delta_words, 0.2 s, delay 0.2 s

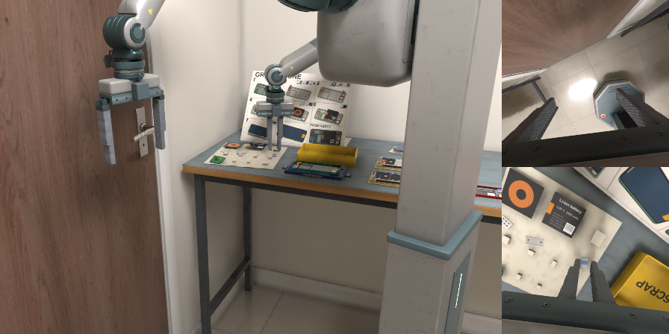R 84 495 1597, 0 100 0, 100 0 9, 21. L -261 316 992, 0 100 0, 63 0 77, 128. Base. Camera 534, 0 34 94, 100 0 0

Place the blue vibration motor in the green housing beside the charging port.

R left 1 down 6 away 1 tipaway 0 L right 1 tipaway 0
